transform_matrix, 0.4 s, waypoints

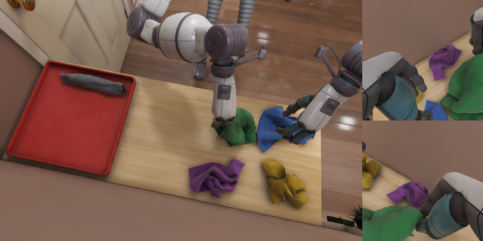R 760 -52 137, 9 12 -99, 100 0 9, 0, tips 21 50 154, 28 66 154, 4 59 154. L 750 147 162, -5 -17 -98, -98 22 1, 41, tips 21 -27 153, 30 -89 154, 6 -89 154. Base. Camera 980 -177 765, -29 -1 -96, -14 99 3
right matrix: -0.013 0.996 0.090 0.760 0.993 0.003 0.116 -0.052 0.115 0.091 -0.989 0.137; gripper: 0.000; thumb: 0.021 0.050 0.154; index: 0.028 0.066 0.154; middle: 0.004 0.059 0.154
left matrix: -0.215 -0.976 -0.046 0.750 -0.960 0.219 -0.172 0.147 0.178 0.008 -0.984 0.162; gripper: 0.041; thumb: 0.021 -0.027 0.153; index: 0.030 -0.089 0.154; middle: 0.006 -0.089 0.154
base: 0.000 0.000 0.000

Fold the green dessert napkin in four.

right matrix: -0.012 0.995 0.100 0.767 0.993 0.000 0.117 -0.055 0.116 0.101 -0.988 0.180; thumb: 0.026 0.085 0.136; index: 0.029 0.043 0.143; middle: 0.007 0.049 0.148
left matrix: -0.224 -0.974 -0.044 0.749 -0.959 0.228 -0.170 0.147 0.176 0.004 -0.984 0.163; gripper: 0.042; middle: 0.006 -0.088 0.154
